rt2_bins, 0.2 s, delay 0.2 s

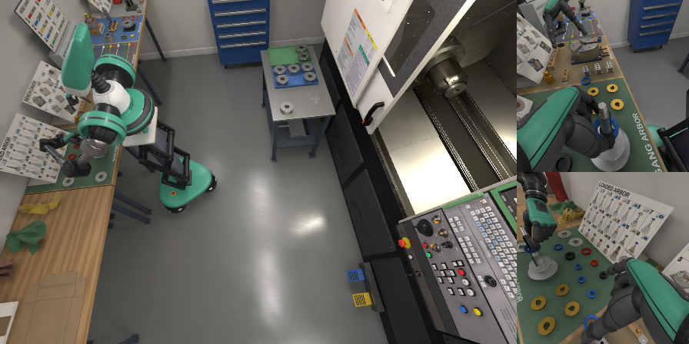R 458 -303 196, -29 42 -86, 83 56 0, 72, tips 15 -12 123, 15 105 124, 6 44 75, -10 40 66, -21 39 60. L 398 -16 146, -50 -6 -86, -13 99 1, 18, tips 15 -24 124, 15 -70 125, 6 -45 62, -10 -44 56, -22 -41 51. Base. Camera -684 943 1361, -4 -43 -90, -99 13 -2

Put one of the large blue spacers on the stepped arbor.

0 128 128 128 128 128 128 64 128 128 128 128 128 128 128 128 128 128 128 128 128 128 128 128 128 126 128 128 128 247 128 128 128 128 128 128 128 128 128 128 128 128 128 128 128 128 128 128
